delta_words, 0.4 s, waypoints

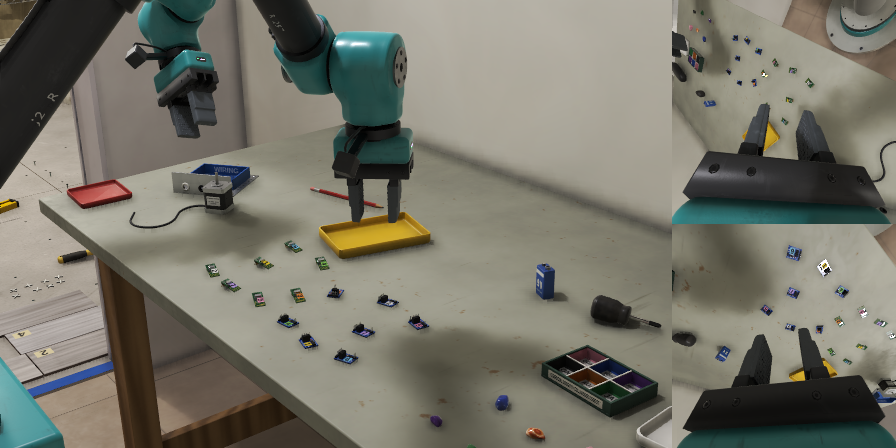R 30 479 1224, 0 100 0, -98 0 18, 36. L -236 438 1513, 22 77 -60, -68 56 47, 36. Camera 660, -2 38 93, 100 4 0

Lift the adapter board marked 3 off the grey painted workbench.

R left 33 down 28 away 42 ccw 25 L right 8 up 4 away 15 tipnear 23 ccw 8 tipright 5
